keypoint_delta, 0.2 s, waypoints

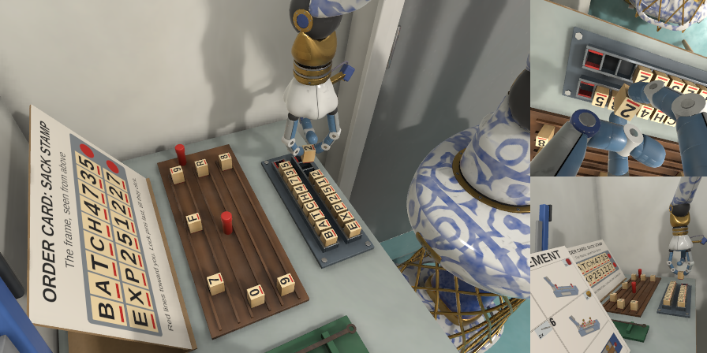R 85 473 525, 5 100 2, 19 1 -98, 29, tips 0 29 102, 17 9 147, -17 9 146. Base. Camera 568, 1 73 68, 100 -1 0

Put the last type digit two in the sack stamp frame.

R508512503498500487505500521t500499500i493499497m507499497 B500500500
